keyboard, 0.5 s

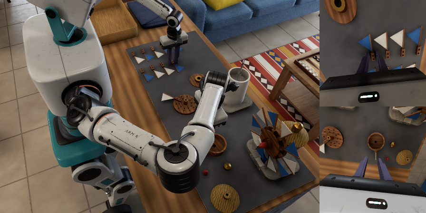R 156 790 490, 0 100 0, 38 0 -92, 38. L 63 924 1002, 0 100 0, -92 0 -38, 26. Base. Camera 1770, -1 79 61, 100 1 0

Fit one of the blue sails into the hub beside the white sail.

L> x26
